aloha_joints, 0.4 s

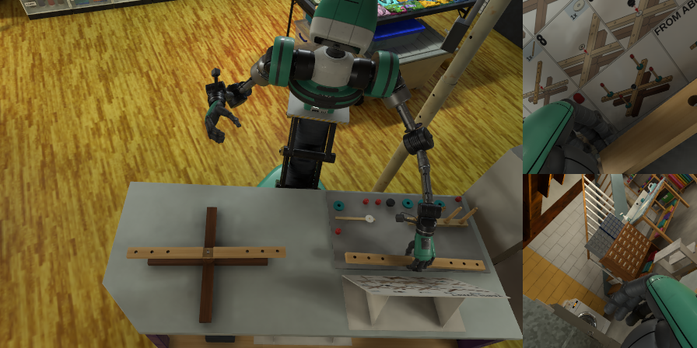R joints -8 33 42 135 72 -49 75, 441 -337 1250, 62 79 0, 79 -62 0, 55, tips 15 12 124, 21 81 126, 4 82 125, -12 82 122, -27 84 109. L joints 46 41 -33 64 41 -56 15, 635 393 890, 0 0 -100, -99 -13 0, 29, tips 16 -26 124, 23 -70 125, 5 -71 126, -12 -59 119, -28 -66 109. Torso joints 323. Base. Camera 1213 -192 2077, -59 -2 -80, -13 99 8
[0.795, 0.709, -0.568, 1.126, 0.715, -0.985, 0.266, 0.31, 0.016, -0.026, 0.124, 0.023, -0.070, 0.125, 0.005, -0.071, 0.126, -0.012, -0.059, 0.119, -0.028, -0.066, 0.109, -0.145, 0.568, 0.735, 2.349, 1.265, -0.863, 1.305, 0.57, 0.015, 0.012, 0.124, 0.021, 0.081, 0.126, 0.004, 0.082, 0.125, -0.012, 0.082, 0.122, -0.027, 0.084, 0.109, 0.323, 0.000, 0.000, 0.000]

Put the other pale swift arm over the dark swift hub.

[0.781, 0.768, -0.514, 1.285, 0.800, -1.095, 0.315, 0.15, 0.020, -0.068, 0.103, 0.020, -0.043, 0.115, 0.004, -0.054, 0.119, -0.012, -0.060, 0.120, -0.028, -0.066, 0.109, -0.071, 0.619, 0.561, 2.346, 1.320, -0.841, 1.283, 0.57, 0.015, 0.012, 0.124, 0.021, 0.081, 0.126, 0.004, 0.082, 0.125, -0.012, 0.082, 0.122, -0.028, 0.084, 0.110, 0.324, 0.000, 0.000, 0.000]
